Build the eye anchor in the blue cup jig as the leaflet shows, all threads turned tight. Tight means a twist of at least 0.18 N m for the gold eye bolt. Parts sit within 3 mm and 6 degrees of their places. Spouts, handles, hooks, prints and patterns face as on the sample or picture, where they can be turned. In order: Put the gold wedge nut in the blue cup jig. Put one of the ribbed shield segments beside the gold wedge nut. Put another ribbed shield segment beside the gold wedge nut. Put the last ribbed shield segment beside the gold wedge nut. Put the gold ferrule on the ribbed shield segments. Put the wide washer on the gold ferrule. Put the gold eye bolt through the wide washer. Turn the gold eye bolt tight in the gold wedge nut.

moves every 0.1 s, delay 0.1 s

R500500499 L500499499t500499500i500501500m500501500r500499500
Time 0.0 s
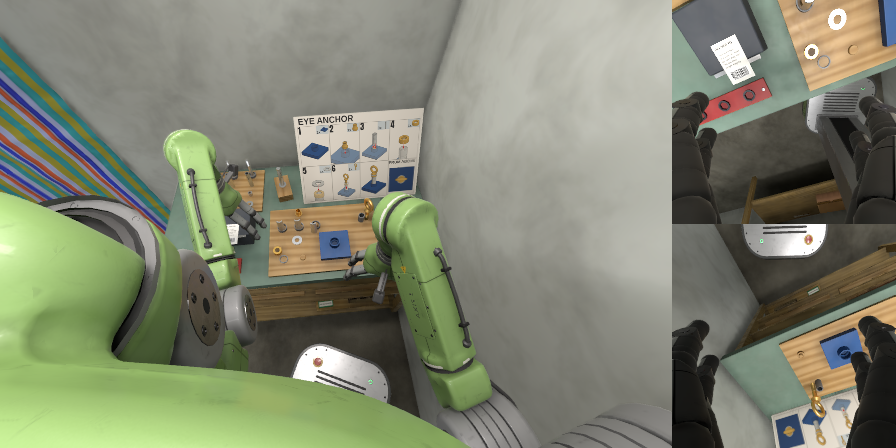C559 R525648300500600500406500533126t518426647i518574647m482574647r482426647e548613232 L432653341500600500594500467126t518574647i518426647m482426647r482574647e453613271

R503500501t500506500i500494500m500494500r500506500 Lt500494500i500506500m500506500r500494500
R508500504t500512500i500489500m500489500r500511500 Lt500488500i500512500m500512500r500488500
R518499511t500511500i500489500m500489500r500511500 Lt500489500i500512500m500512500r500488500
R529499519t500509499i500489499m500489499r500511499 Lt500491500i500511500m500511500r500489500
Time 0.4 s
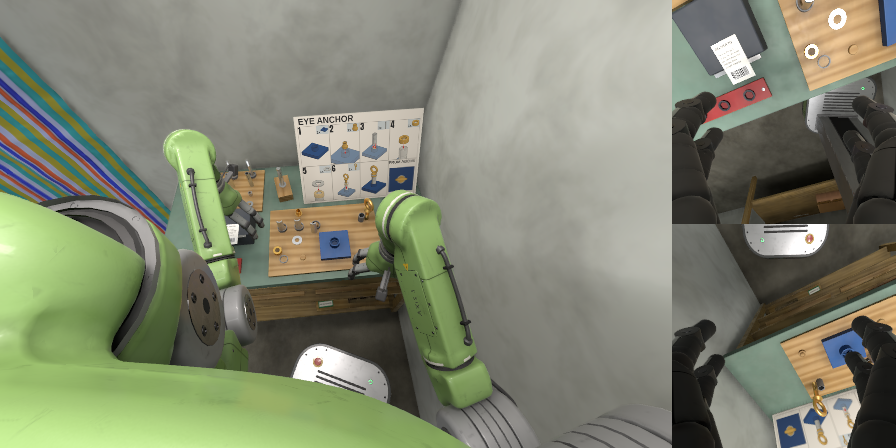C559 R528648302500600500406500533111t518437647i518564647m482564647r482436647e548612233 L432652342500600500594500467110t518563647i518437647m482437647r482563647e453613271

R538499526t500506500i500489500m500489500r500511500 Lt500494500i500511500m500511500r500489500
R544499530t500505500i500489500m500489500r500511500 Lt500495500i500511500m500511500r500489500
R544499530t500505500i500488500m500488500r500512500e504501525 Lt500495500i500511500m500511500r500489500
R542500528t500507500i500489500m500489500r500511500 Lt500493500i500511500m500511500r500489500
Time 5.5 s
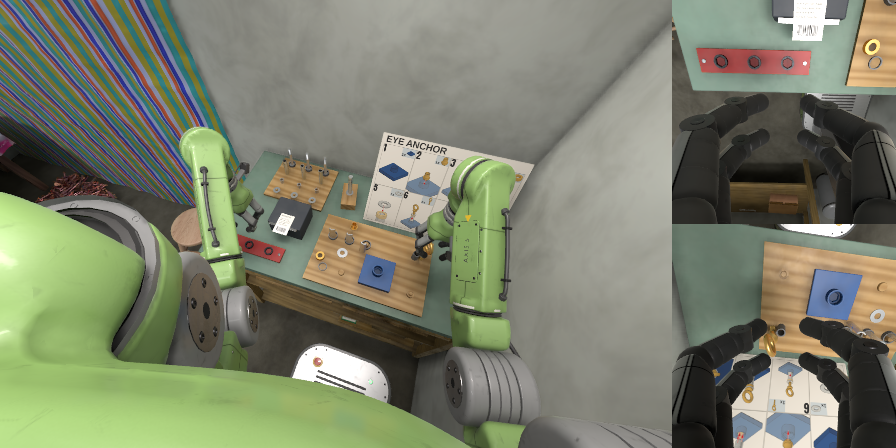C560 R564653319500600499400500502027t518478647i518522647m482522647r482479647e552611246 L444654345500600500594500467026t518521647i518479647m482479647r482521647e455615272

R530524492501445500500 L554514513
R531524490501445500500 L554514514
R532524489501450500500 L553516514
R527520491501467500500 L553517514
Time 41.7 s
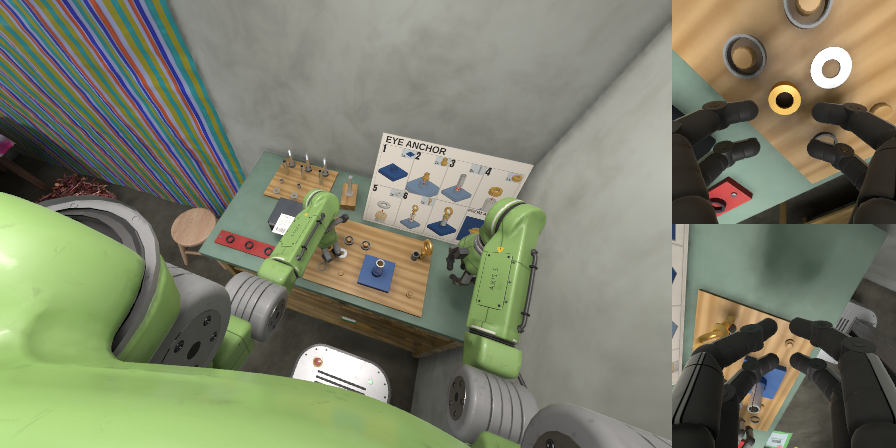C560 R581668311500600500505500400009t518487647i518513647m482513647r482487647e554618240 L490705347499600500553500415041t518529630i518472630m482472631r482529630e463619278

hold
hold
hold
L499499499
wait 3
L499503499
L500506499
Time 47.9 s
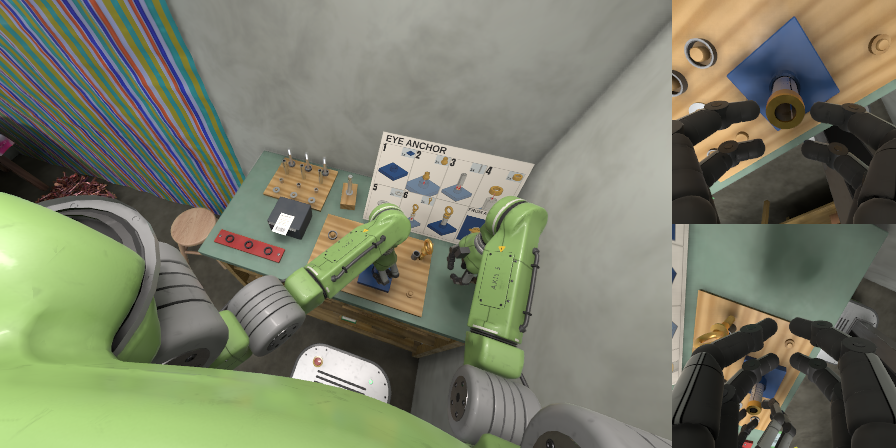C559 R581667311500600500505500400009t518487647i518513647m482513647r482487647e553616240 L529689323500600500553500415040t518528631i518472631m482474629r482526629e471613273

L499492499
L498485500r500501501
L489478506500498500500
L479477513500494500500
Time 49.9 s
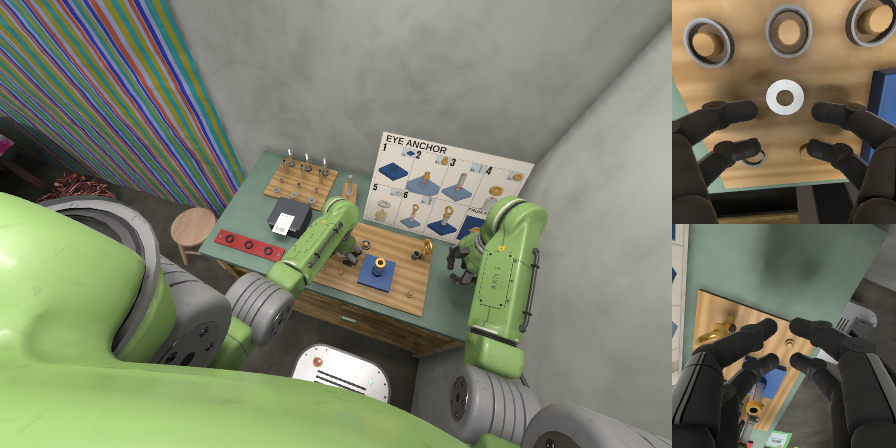C560 R581667311500600500505500400009t518487647i518513647m482513647r482487647e554616240 L503706340500600500588500453041t518529631i518472630m482472630r482528631e466618277

L500513500
L500512499
L500507499
L499503499
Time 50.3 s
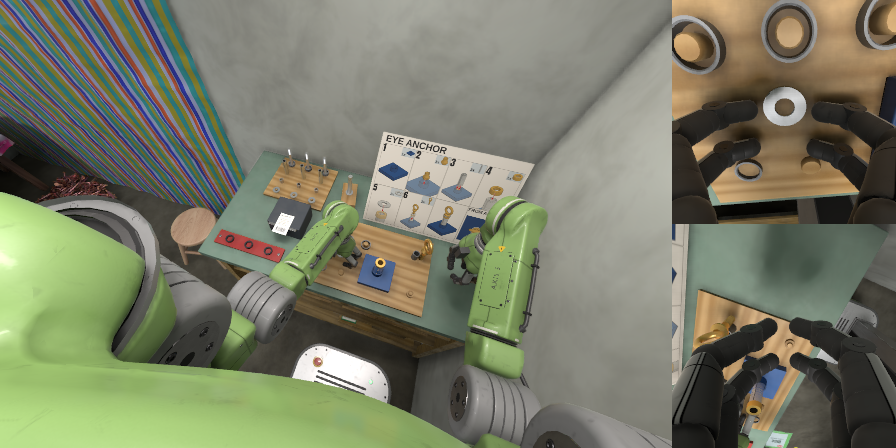C560 R581667311500600500505500400009t518487647i518513647m482513647r482487647e554616240 L503710340500600500588500453041t518529631i518472630m482472630r482528631e466620278

L499501499
hold
hold
Lt500497500i500502500m500502500r500497500
Lt500491500i500508500m500508500r500492500
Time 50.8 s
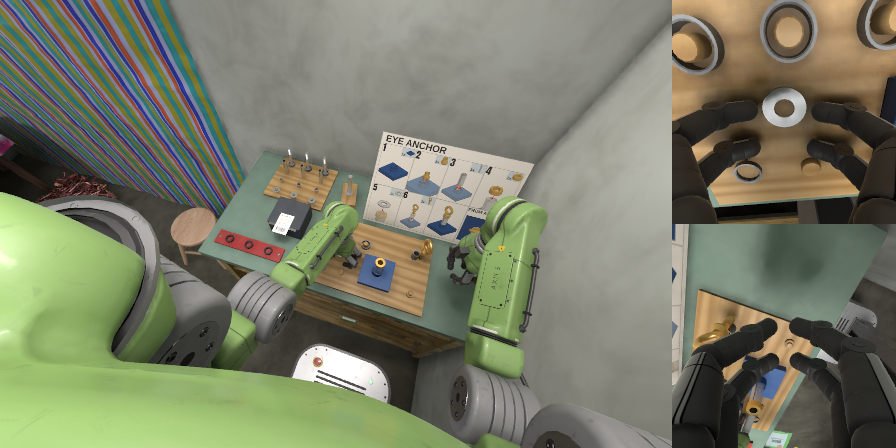C559 R581667311500600500505500400009t518487647i518513647m482513647r482487647e554616240 L503710340500600500588500453040t518528631i518472630m482472630r482528630e466620278

Lt500488500i500512500m500512500r500488500
Lt500495500i500505500m500505500r500494500
Lt500501499i500502499m500501499r500499499
Lt500500497i500504497m500500498r500500498
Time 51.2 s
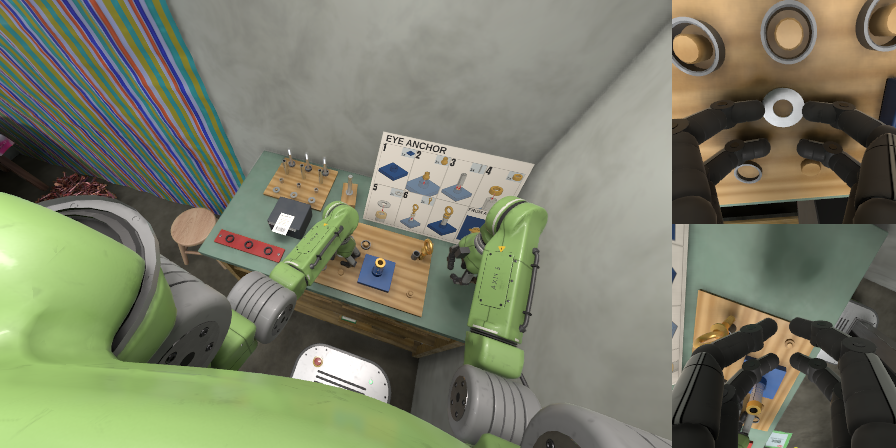C559 R581667311500600500505500400009t518487647i518513647m482513647r482487647e554616240 L503710341500600500588500453029t518522631i518477630m482480630r482520630e466620278

Lt500500498i500503498
L499498499t500496499i500505499m500504499r500496499
L500493499
L500485499
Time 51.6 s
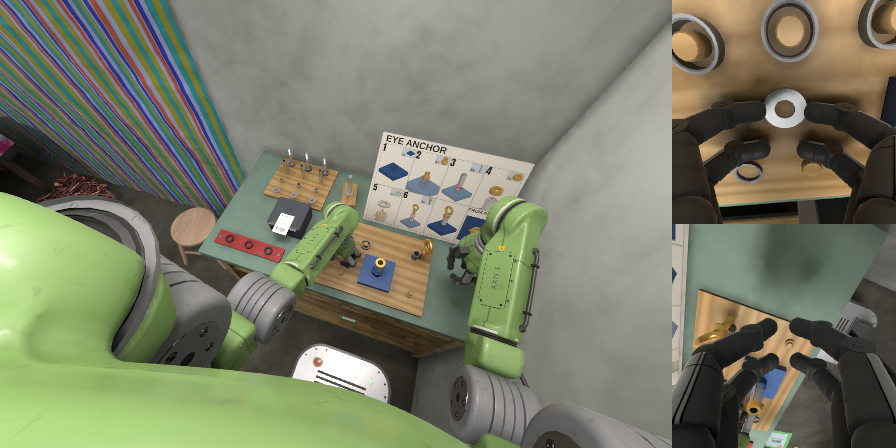C560 R581667311500600500505500400009t518487647i518513647m482513647r482487647e554616240 L503709340500600500588500453028t518522630i518478630m482482628r482518629e466619278

L501477498t500496499i500506498m500502500r500498500
L504466496
L509456494e497491491
Re500500501 L517453488e499498491
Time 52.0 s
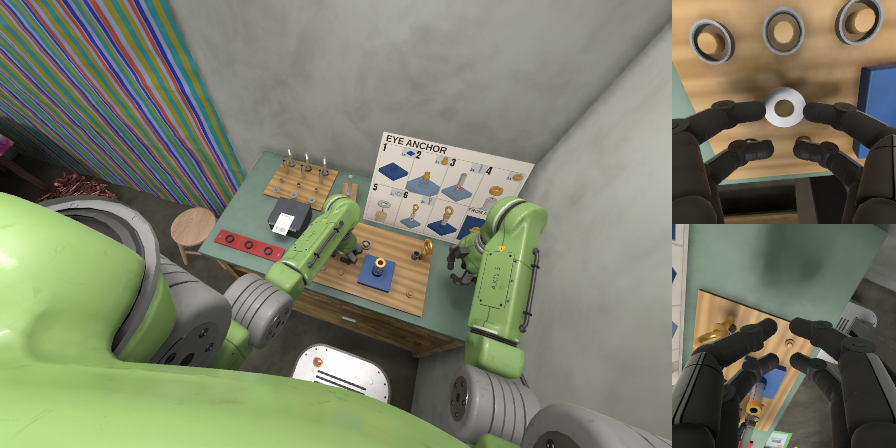C560 R581667311500600500505500400009t518487647i518513647m482513647r482487647e554616240 L505696339501600500588500453028t518522631i518478630m482484628r482516629e465615275

L525457482
L534467476
L540479472
L541492471
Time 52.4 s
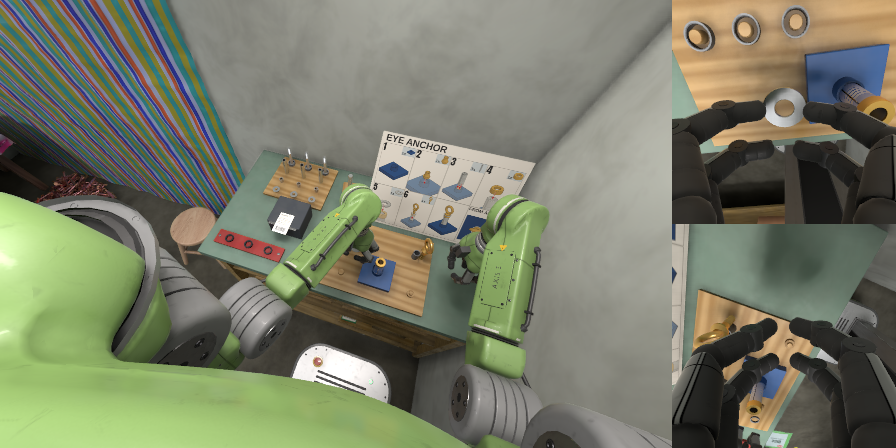C559 R581666311500600500505500400009t518487647i518513647m482513647r482487647e554615240 L517682330500600501588500453028t518522631i518478630m482484628r482516628e466612272

L539500473500500500500
L529504479
L518504486
L508502493
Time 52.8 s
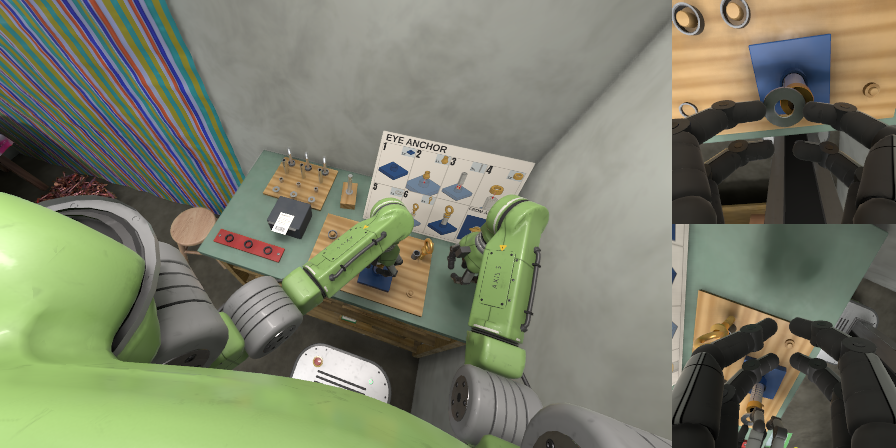C559 R581666311500600500505500400009t518487647i518513647m482513647r482487647e553615240 L529683322499600501588501453028t518522631i518478630m482484628r482516628e470611272

hold
hold
hold
L500501500499500499500
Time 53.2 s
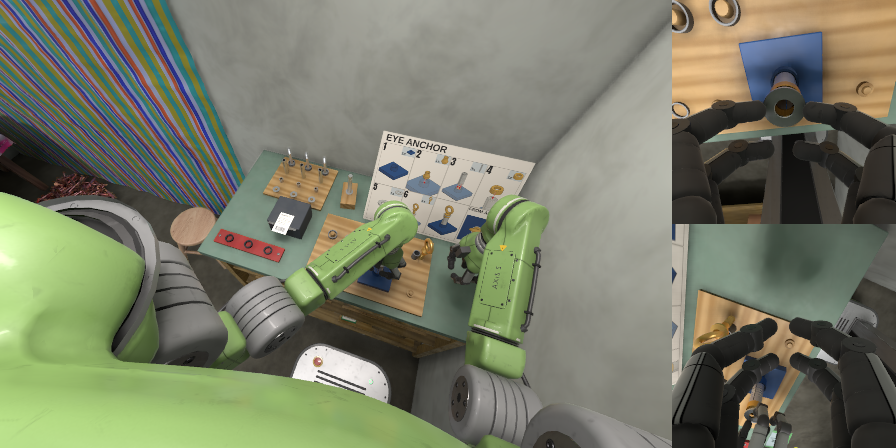C559 R581666311500600500505500400009t518487647i518513647m482513647r482487647e554615240 L530683321500600501588500453028t518522631i518478630m482484628r482516628e471611272

L501503501
Re500499500 L500504501e502507502
Re500498500 L499504500e500509501
Le500505500
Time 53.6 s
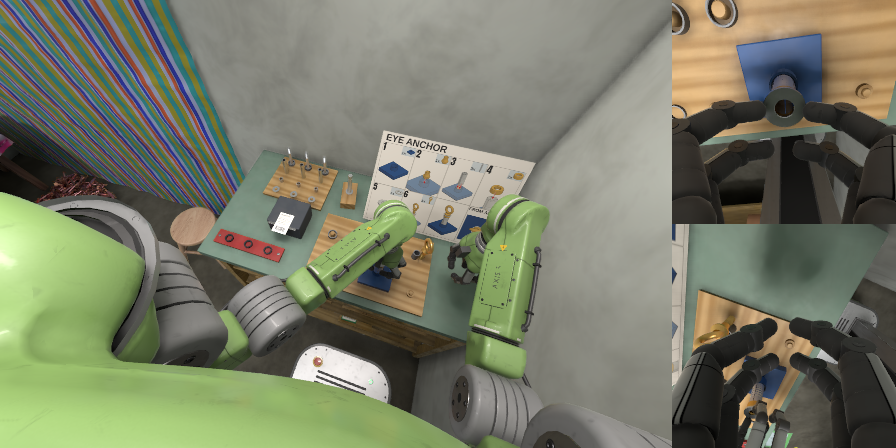C560 R581665311500600500505500400009t518487647i518513647m482513647r482487647e553614240 L530684321500600500588499453028t518522631i518478630m482484628r482516628e471613273

hold
hold
hold
Rt500498500i500502500m500502500r500498500 Lt500497499i500505499
Rt500493500i500507500m500507500r500493500 Lt500499500i500502500
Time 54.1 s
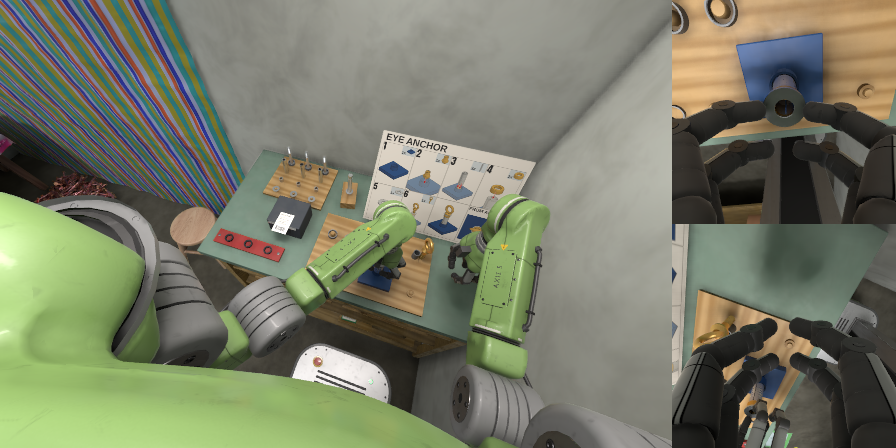C559 R581665311500600500505500400010t518487647i518513647m482513647r482487647e553614240 L531684321501600500588499453028t518522631i518478630m482484628r482516628e471613273

Lt500501500i500499500m500499500r500501500
Lt500502500i500498500m500498500r500502500
Lt500503500i500497500m500497500r500503500
Lt500505500i500494500m500491501r500508501
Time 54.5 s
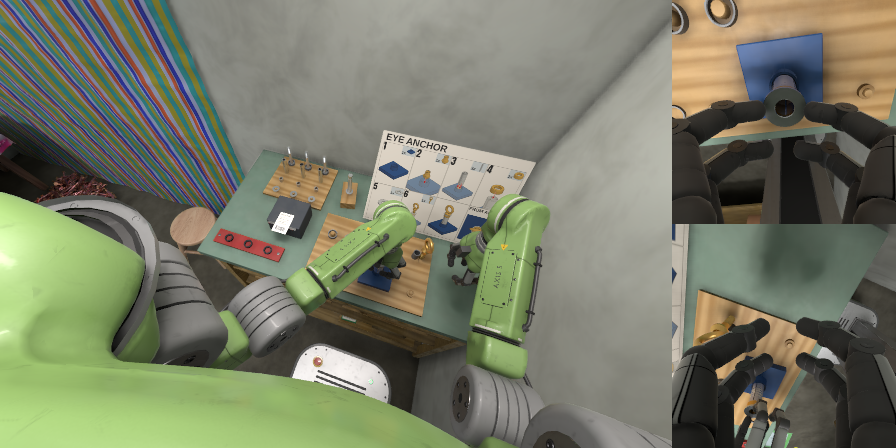C559 R581665311500600500505500400023t518480647i518519647m482519647r482481647e553614240 L531684321501600500588499453030t518523631i518477631m482483628r482517629e471613273

Lt500506500i500493500m500489502r500511502
Li500495500m500490502
Li500498500r500506501
hold
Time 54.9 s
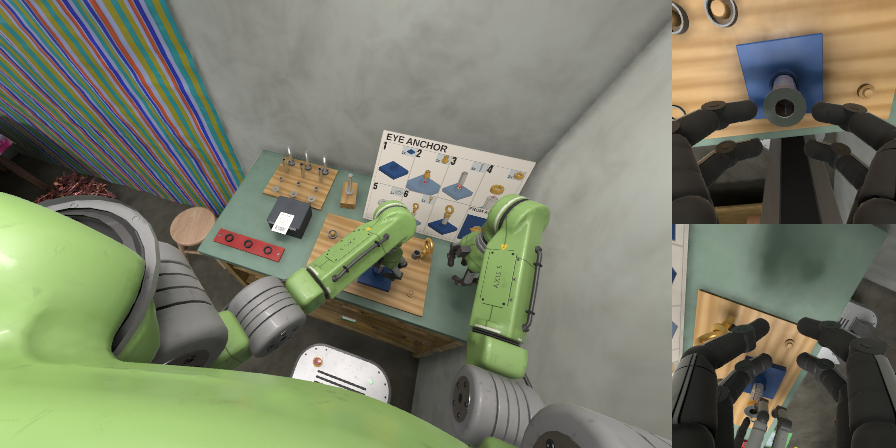C559 R581665311500600500505500400023t518480647i518520647m482520647r482480647e553614240 L531684321501600500588499453043t518529631i518471631m482472630r482527630e471613273

R499499500 L500498499r500502500
R496500506500497500500 L499493499
R492500513500490500500 L495487501500502500500
R489501519500474499500 L482483507500511500500
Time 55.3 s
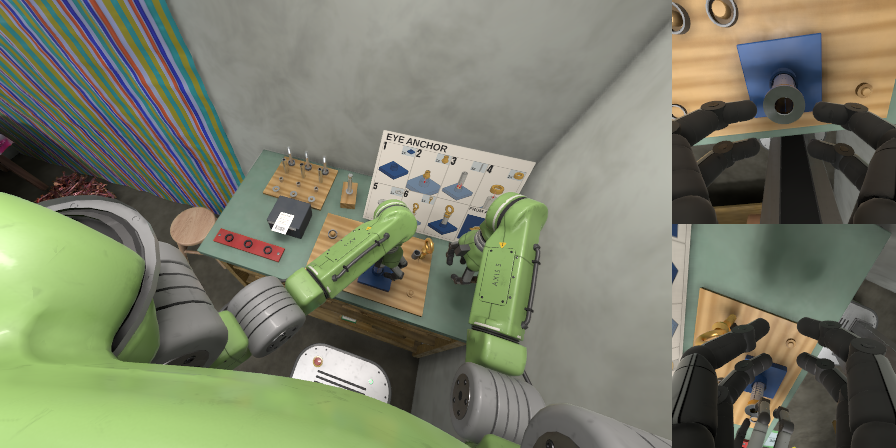C559 R579665314500600500511500401023t518480647i518520647m482520647r482480647e554614242 L530682322501600500588499452043t518530631i518471631m482471631r482529630e470612273

R487501523500459499500 L468482514500522500500
R488502522500449500500 L460484518500536500500
R490502520501445500500 L459486519500547501500
R493502519501444500500 L463489519500553501500
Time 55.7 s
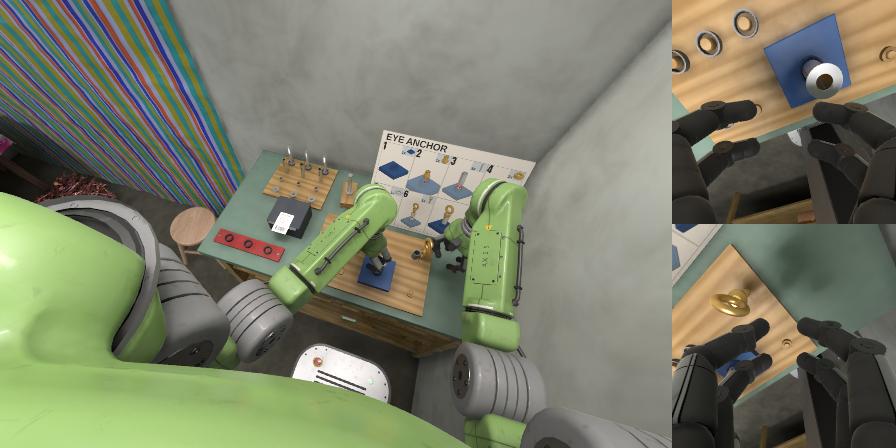C560 R576666322500600500562499422023t518480647i518520647m482520647r482480647e555612247 L518676327501600500565499424043t518530631i518471631m482471631r482529630e466611271

R495502520501445500500 L468490519500554501500
R495505524500446501500 L472492519500554501500
R493507527500450500500 L474493519500554500500
R493509524501465500500 L476493518500554500500
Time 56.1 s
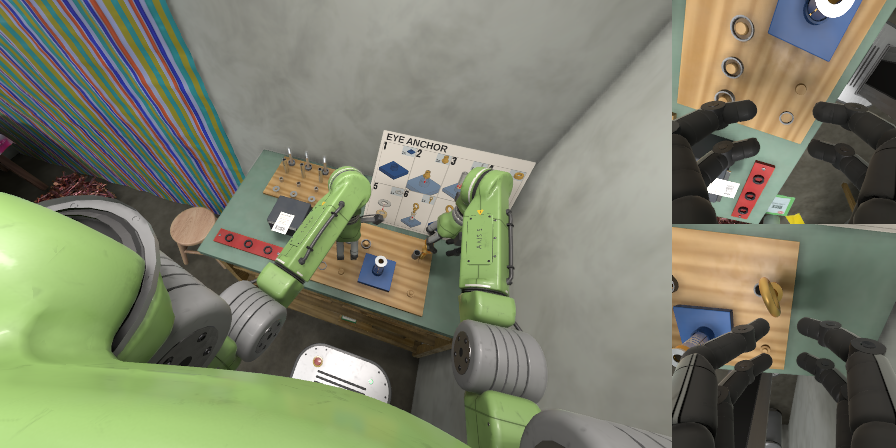C559 R573669333500600499600500496023t518480647i518520647m482520647r482480647e556608258 L504672337500600499485499401043t518530631i518471631m482471631r482529630e463614272

R494509517501482500500 L475492518500554501500
R496506507501493500500 L475491517501553501500
R498501501501498500500 L474491517501553500500
L471491517500550500500
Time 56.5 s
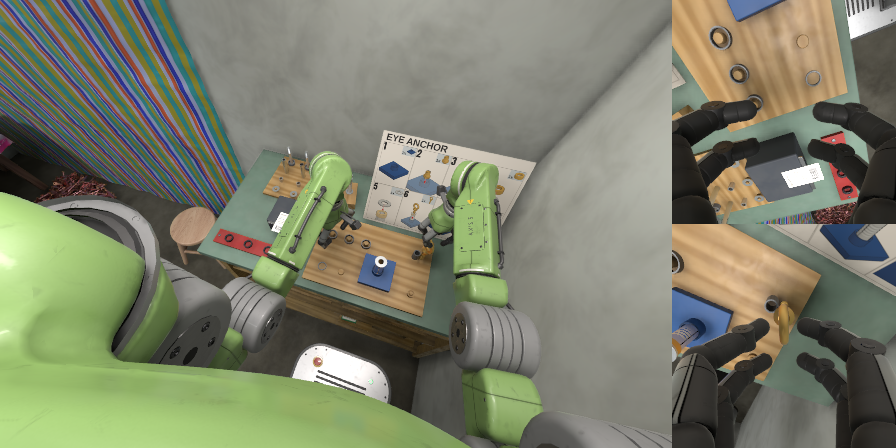C560 R571671338500600500599500513023t518480647i518520647m482520647r482480647e556608261 L494669344500600500421500439043t518530631i518471631m482471631r482529630e462616274

L469490517500544500500
L473492514500528501500
L480495509500513501500
L489497504500504501500
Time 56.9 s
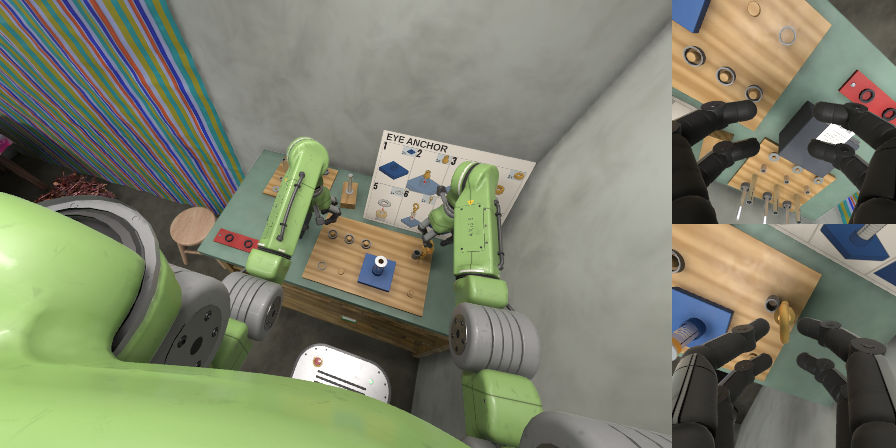C560 R571671338500600500599500513023t518480647i518520647m482520647r482480647e556608262 L484666350500600499403500477043t518530631i518471631m482471631r482529630e462617278

Re500511501 Le500522505
L500499498501500500500
hold
hold
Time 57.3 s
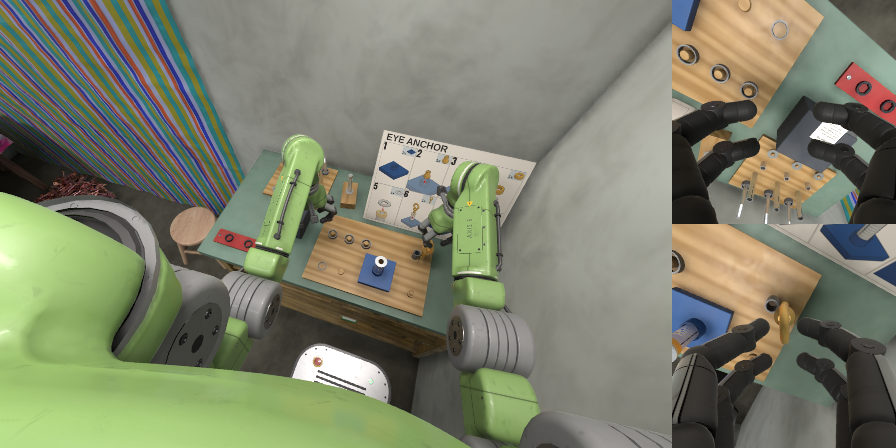C560 R571671338500600500599500513023t518480647i518520647m482520647r482480647e556611262 L482665351500600500402500479043t518530631i518471631m482471631r482529630e461617278

R500503499
R500507500
R500512500
R500515500
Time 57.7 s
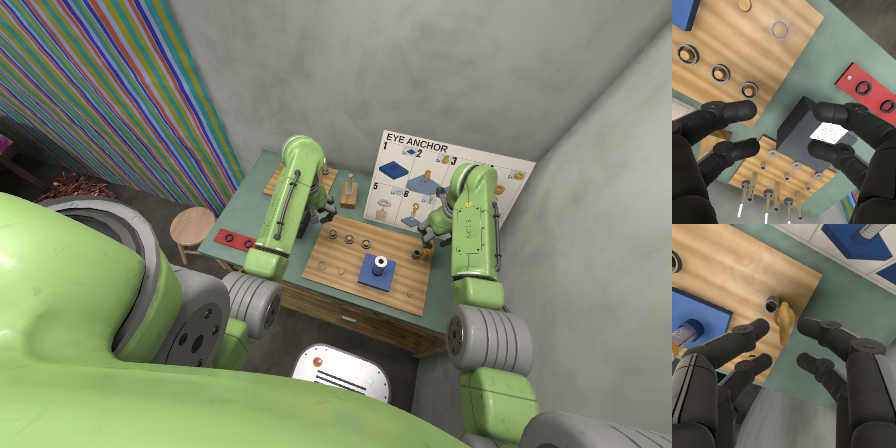C560 R571674338500600500599500513023t518480647i518520647m482520647r482480647e556612262 L482665351500600500402500479043t518530631i518471631m482471631r482529630e461617278

R500518499
R500518499
R500514499
R500509499
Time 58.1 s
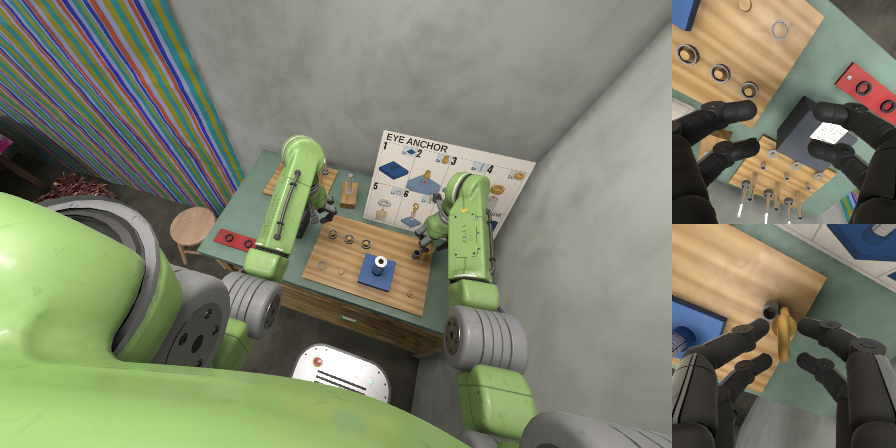C560 R571681338500600500599500513023t518480647i518520647m482520647r482480647e556614262 L482665351500600500402500479043t518530631i518471631m482471631r482529630e461617278

R500504499
hold
hold
Rt500504500i500497500m500497500r500503500 Lt500502500i500498500m500497500r500502500
Rt500506500i500495500m500495500r500505500
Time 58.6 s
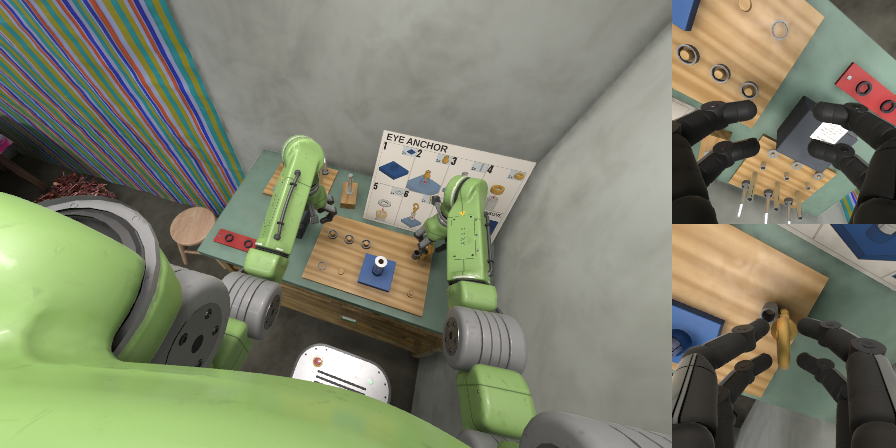C560 R571683338500600500599500513023t518480647i518520647m482520647r482480647e556615262 L482665351500600500402500479043t518530631i518471631m482471631r482529630e461617278

Rm500495500r500505500
Rt500506500i500495500m500495500r500505500
Rt500506500i500495500m500495500r500505500
Rt500506500i500495500m500495500r500505500
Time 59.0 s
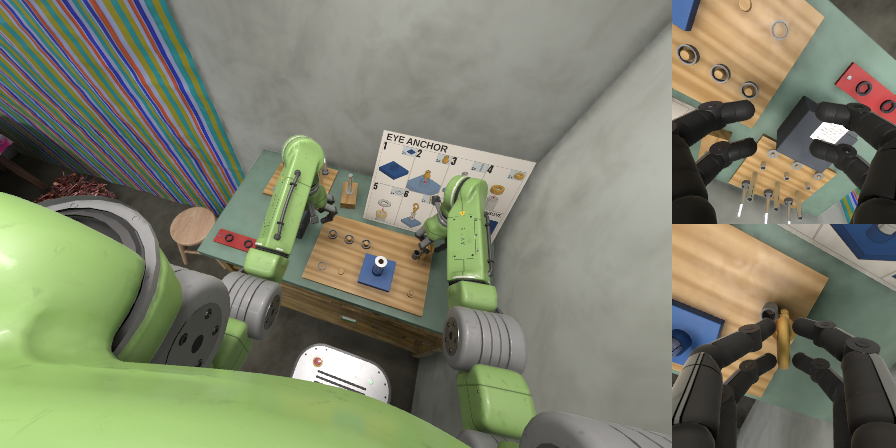C560 R571683338500600500599500513011t518487647i518514647m482514647r482486647e556615262 L482665351500600500402500479047t518532631i518469631m482469631r482531630e461617278

Rt500501500i500499500m500494500r500505500
Rt500504498i500495498m500496498r500504498
Rt500509496i500487495m500489495r500511495
Rt500514493i500480491m500482491r500518491
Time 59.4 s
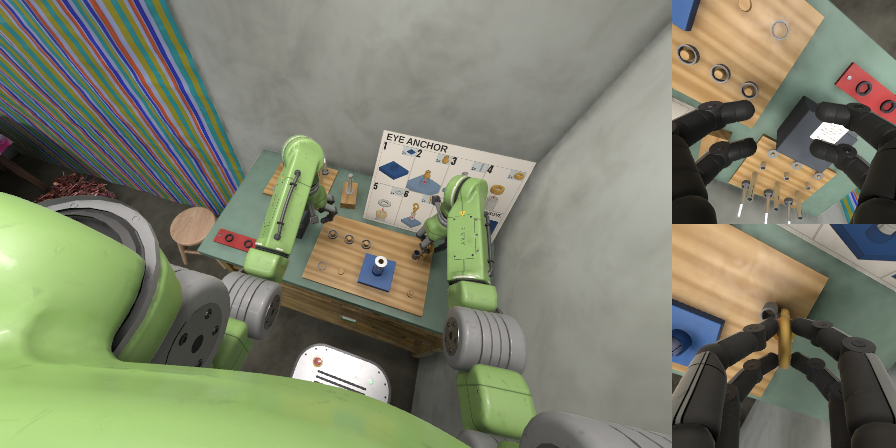C560 R571682338500600500599500513008t518489647i518513647m482512647r482488647e556615262 L482665351500600500402500479047t518532631i518469631m482469631r482531630e461617278

R500498499t500515493i500479490m500480490r500520490 L501500499
R500492499 L504501495501502500500
R500485499 L508503490502504499500
R500480499r500519491 L513505483506510498500
